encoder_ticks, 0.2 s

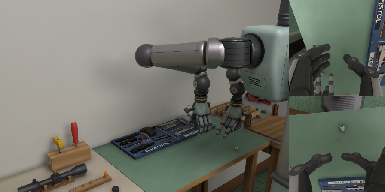R joints 82 11 -116 122 -71 -21 99, 299 -41 83, 0 0 -100, -18 98 0, 18, tips 0 -19 129, 23 103 129, 0 17 130, -23 102 129. L joints 85 42 -110 136 -76 -20 3, 317 172 136, 0 0 -100, 100 0 0, 29, tips 0 24 145, 23 -23 146, 0 -23 147, -23 -23 147. Torso joints 888. Base. Camera -703 999 739, 84 -44 -32, -46 -89 0
2976,2178,730,3433,1243,1804,3169,18,0,-19,129,23,103,129,0,17,130,-23,102,129,3009,2527,798,3601,1182,1822,2081,29,0,24,145,23,-23,146,0,-23,147,-23,-23,147,888,0,0,2048

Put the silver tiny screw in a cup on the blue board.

2976,2179,730,3433,1244,1804,3168,18,0,-20,129,23,103,129,0,17,130,-23,102,129,3009,2526,798,3600,1182,1823,2081,30,0,25,145,23,-23,146,0,-23,147,-23,-23,147,888,0,0,2049
